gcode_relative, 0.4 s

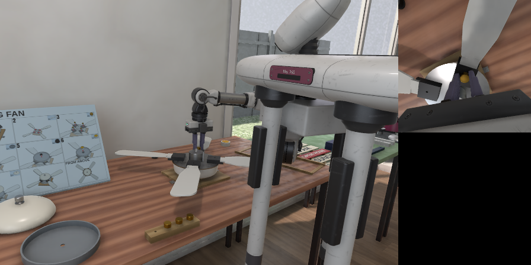R 603 142 104, 1 0 -100, 4 -100 0, 20. Base. Camera -510 637 490, 88 -39 -25, -40 -92 4

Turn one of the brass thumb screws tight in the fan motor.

G91 G1 X-0.3 Y-0.8 Z0.0 A-0.3 B0.0 C-2.3 S12.1
